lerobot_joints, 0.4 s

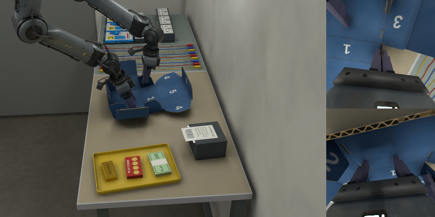R joints -18 -6 -27 70 24 -32 1, 284 -55 19, 38 3 -92, -7 100 0, 70. L joints 5 -3 -19 60 -12 -76 34, 346 91 49, -20 -1 -98, -6 100 0, 7. Torso joints 700. Base. Camera 254 -1438 913, 9 83 -56, 99 -11 0
{"right_j1.pos": -18.5, "right_j2.pos": -6.2, "right_j3.pos": -27.2, "right_j4.pos": 70.3, "right_j5.pos": 24.1, "right_j6.pos": -31.7, "right_j7.pos": 0.9, "right_grip.pos": 74, "left_j1.pos": 4.6, "left_j2.pos": -3.3, "left_j3.pos": -19.0, "left_j4.pos": 60.3, "left_j5.pos": -12.1, "left_j6.pos": -76.5, "left_j7.pos": 34.4, "left_grip.pos": 7, "t1.pos": 700.1, "forward.pos": 0.0, "left.pos": 0.0, "turn_left.pos": 0.0}

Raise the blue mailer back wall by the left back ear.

{"right_j1.pos": -18.0, "right_j2.pos": -6.3, "right_j3.pos": -26.6, "right_j4.pos": 68.3, "right_j5.pos": 23.5, "right_j6.pos": -30.7, "right_j7.pos": 1.9, "right_grip.pos": 74, "left_j1.pos": -3.8, "left_j2.pos": 3.1, "left_j3.pos": -28.6, "left_j4.pos": 73.7, "left_j5.pos": -6.6, "left_j6.pos": -71.3, "left_j7.pos": 38.4, "left_grip.pos": 6, "t1.pos": 699.6, "forward.pos": -0.1, "left.pos": 0.0, "turn_left.pos": 0.0}
